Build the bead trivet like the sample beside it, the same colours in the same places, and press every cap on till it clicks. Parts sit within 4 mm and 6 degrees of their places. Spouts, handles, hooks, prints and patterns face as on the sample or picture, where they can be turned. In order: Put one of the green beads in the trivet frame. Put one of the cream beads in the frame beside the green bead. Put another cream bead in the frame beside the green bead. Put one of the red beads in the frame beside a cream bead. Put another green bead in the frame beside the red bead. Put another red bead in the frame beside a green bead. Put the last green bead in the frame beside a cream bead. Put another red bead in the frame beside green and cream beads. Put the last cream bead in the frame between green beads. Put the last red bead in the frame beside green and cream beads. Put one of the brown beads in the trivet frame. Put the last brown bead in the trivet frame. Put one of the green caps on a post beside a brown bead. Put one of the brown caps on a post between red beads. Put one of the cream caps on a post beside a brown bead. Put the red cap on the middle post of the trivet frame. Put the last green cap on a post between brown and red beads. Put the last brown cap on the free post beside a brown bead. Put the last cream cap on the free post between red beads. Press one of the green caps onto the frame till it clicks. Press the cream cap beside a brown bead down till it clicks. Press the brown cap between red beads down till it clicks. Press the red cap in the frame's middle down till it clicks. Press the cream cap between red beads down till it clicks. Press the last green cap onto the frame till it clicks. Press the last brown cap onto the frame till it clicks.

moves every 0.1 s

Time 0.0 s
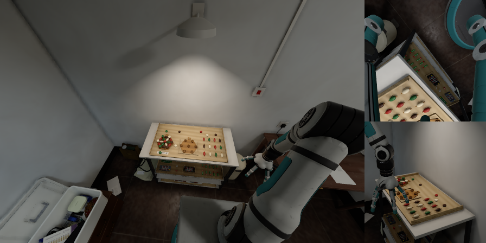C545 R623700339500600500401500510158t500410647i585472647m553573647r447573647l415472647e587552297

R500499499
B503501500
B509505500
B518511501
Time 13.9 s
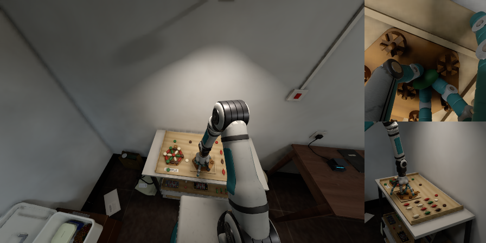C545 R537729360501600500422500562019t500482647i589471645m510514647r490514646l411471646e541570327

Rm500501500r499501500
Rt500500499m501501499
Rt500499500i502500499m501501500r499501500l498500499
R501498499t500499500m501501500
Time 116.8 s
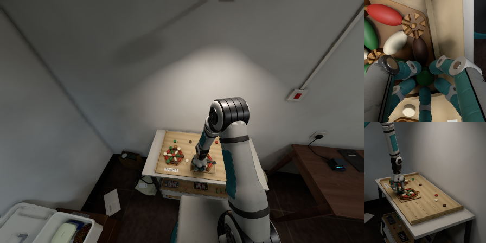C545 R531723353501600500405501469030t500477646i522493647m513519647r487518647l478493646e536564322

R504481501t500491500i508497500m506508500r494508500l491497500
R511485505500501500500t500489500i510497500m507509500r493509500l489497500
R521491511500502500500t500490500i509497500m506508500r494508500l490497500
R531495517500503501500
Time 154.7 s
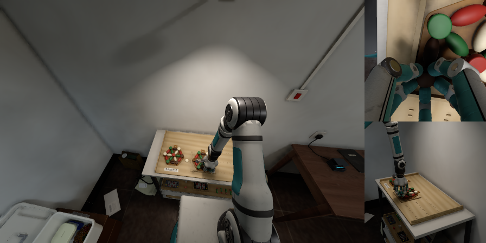C545 R549724351500600500575500566023t500481646i519494646m512516646r488516647l482494646e549563323

Rt500499500r499501500l499500500
Rm501501500
Rt500499500i501500500r499501500l499499500
Rt500498500i502499500m501502500r499502500l498499500
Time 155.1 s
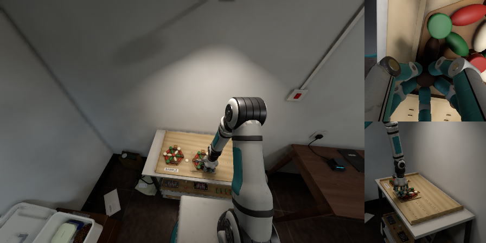C545 R549724351500600500575500566026t500479646i520493647m513517646r487517647l481494647e549564323

Rm501501500
R501495499t500498500i502499500m501501500r499502500l497499500
R500486499t500495500i505499500m503504500r497504500l494498500
R497482500500502500500t500491500i508498500m505507500r495507500l491498500
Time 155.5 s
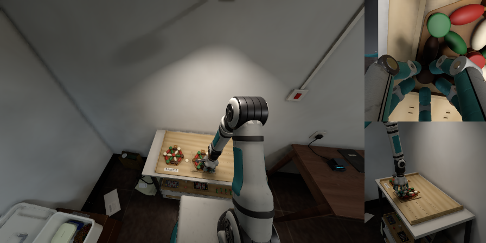C545 R549722350500600500575500566032t500476646i523492647m514519646r485519647l477492647e549561322

R491485503500506500500t500489500i511497500m507509500r494509500l490497500
R484491508500511500500t500490500i510497500m506509500r494509500l490497500
R475495512500516500500m504506500
R467497515500520500500
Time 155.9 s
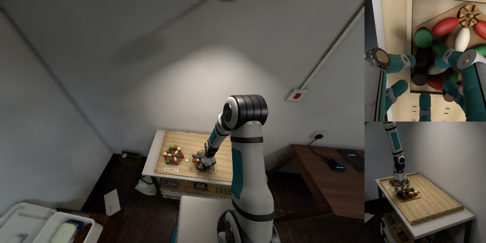C545 R542718354500600500584500554055t500464646i534489646m521529646r479529647l466489647e544559319

R462497517500523500500
R460498518500524500500
R460500518500525500500
R461502518500525500500
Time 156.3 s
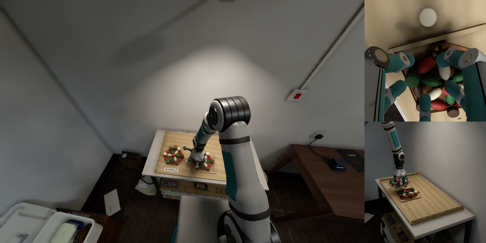C545 R527717361501600500597499526058t500463646i535489647m522530646r478530647l465489647e534562320

R464505517501523501500
R470507513501519501500
R479507509500514500500
R487505506500509500500
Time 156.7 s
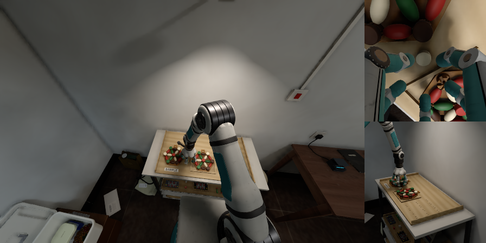C545 R511720368501600500600499492058t500463646i535489647m522530646r478530647l465489647e526568323

R495502502
hold
hold
R501499499
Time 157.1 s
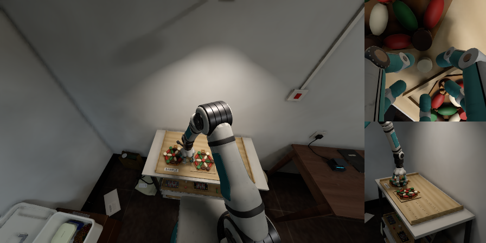C545 R509721369501600500599499489058t500463646i535489647m522530646r478530647l465489647e525569323

R501500499t500501500i499500500m500499500r501499500l502501500
R500509499t500504500i495501500m498497500r503496500l505502500
R500518499501500501500t500508500i492502500m495494500r505493500l508503500
R500520499t500510500i490503500m494492500r507491500l510503500
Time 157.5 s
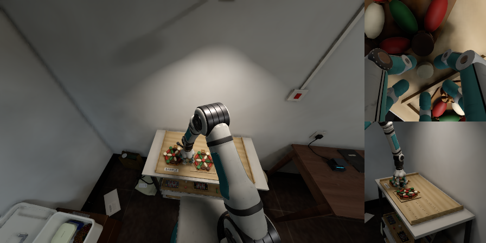C545 R509726369500600500599500489047t500469646i530490647m519526646r481526647l470491647e525572325

R501516499t500511500i489504500m493491500r507490500l511503500
R501510499500499501500t500511500i489504500m493490500r507490500l511503500
R501505498t500505500i495502500m494491500r504495500l506502500
R501502499t500505500i495502500m497496500r504495499l506502499
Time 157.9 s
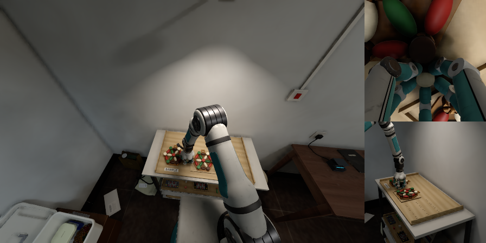C545 R509730369499600500599501489025t500479647i520493647m512516647r488517647l480493647e524575327

R500501499t500501500i498501499m499499499r502498499l502501499
Rt500504498i493502497m497496497r504494497l507502497
Rt500506497i490503495m494492495r506491495l510503495
Rt500506497
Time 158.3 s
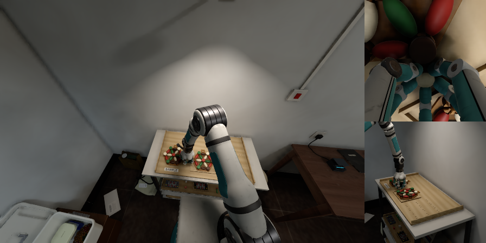C545 R509730369500600500599500489023t500481646i518494647m511516646r489516647l482494647e524576328

R500492499
R502482499
R514475499m495494496
R527473500
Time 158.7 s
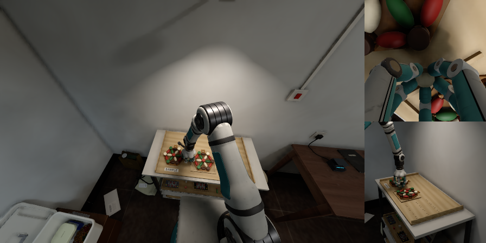C545 R513723369499600500599501490022t500481646i518494647m511516646r489516647l482494647e527570325

R534481500
R534490499
R522496499
hold
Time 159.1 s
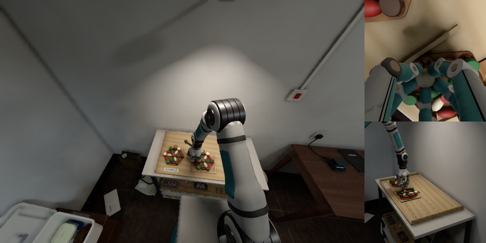C545 R524719369499600500599501489022t500481646i518494647m511516646r489516647l482494647e534566323

hold
hold
R501504499
R502509499
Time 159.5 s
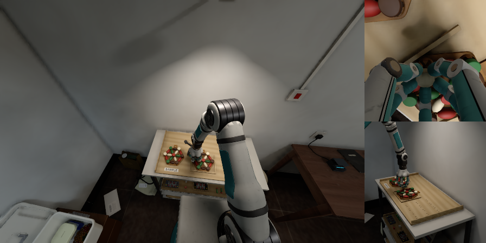C545 R524721369499600500599501490022t500481646i518494647m511516646r489516647l482494647e534566324

R501510499
R500508500
R500505499
R501503499
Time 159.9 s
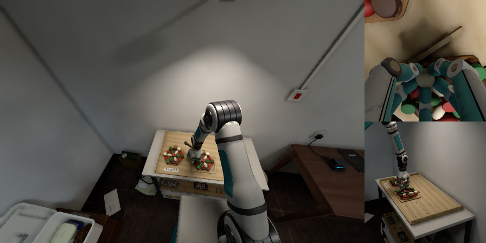C545 R524724369499600500599501490022t500481646i518494647m511516646r489516647l482494647e534569326

hold
hold
hold
hold
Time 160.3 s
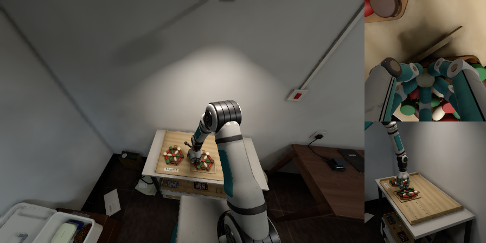C545 R524724369499600500599501489022t500481646i518494647m511516646r489516647l482494647e534569326

Rt500505497i493502496m497495497r504494496l507502496
R501500499t500502499i497501499m499498499r501498499l503501499
Rt500499500i501500500m500501500r500501500l499500500
R501497499
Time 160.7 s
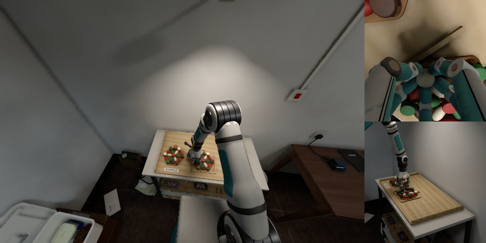C545 R524724369499600500599501490025t500480646i519494647m512517646r488517647l481494647e534570326

R501489499t500499500i501500500m500501500r499500500l499500500
R501482499t500499500m501501500r499500500
R500484499t500497500i503499500m502502500r498502500l497499500
R500490499t500496500i504499500m502503500r498503500l496499500
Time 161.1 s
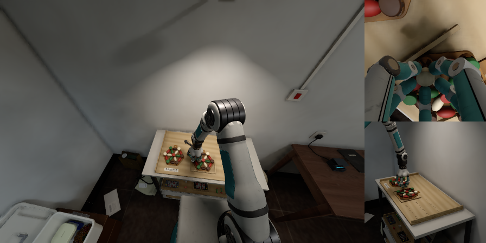C545 R524719369499600500599501489027t500478646i520493647m513518646r487517647l480493647e534566324

Ri504499500r498503500
hold
hold
hold
hold
